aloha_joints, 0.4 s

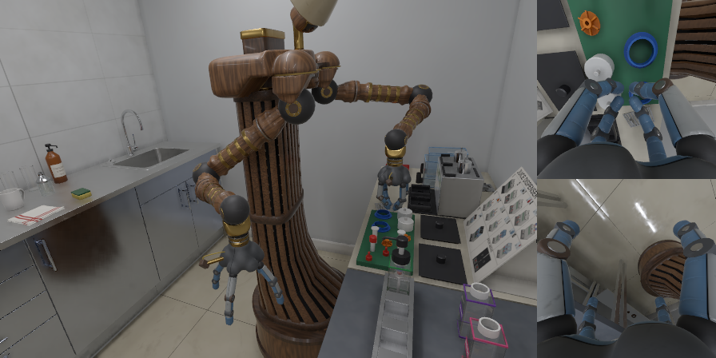R joints -6 -58 71 130 54 -97 -131, 3 -617 56, 0 0 -100, 0 100 0, 195, tips 0 -110 179, 109 0 179, 0 109 179, -109 0 179. L joints 21 84 -112 127 -109 76 -34, 413 -25 104, 1 0 -100, -81 -58 -1, 21, tips 0 20 179, 20 0 178, 0 -20 178, -20 0 178. Torso joints 362. Base. Camera 383 -1243 695, -37 86 -36, 93 36 -9
[0.365, 1.468, -1.961, 2.225, -1.911, 1.335, -0.595, 0.11, 0.000, 0.020, 0.179, 0.020, 0.000, 0.178, 0.000, -0.020, 0.178, -0.020, 0.000, 0.178, -0.106, -1.012, 1.242, 2.262, 0.941, -1.700, -2.291, 1.00, 0.000, -0.110, 0.179, 0.109, 0.000, 0.179, 0.000, 0.109, 0.179, -0.109, 0.000, 0.179, 0.362, 0.000, 0.000, 0.000]

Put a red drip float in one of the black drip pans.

[0.136, 1.432, -1.879, 2.106, -1.865, 1.382, -0.528, 0.11, 0.000, 0.020, 0.178, 0.020, 0.000, 0.178, 0.000, -0.021, 0.178, -0.020, 0.000, 0.178, -0.105, -1.013, 1.244, 2.264, 0.944, -1.701, -2.291, 1.00, 0.000, -0.110, 0.179, 0.109, 0.000, 0.179, 0.000, 0.109, 0.179, -0.109, 0.000, 0.179, 0.361, 0.000, 0.000, 0.000]
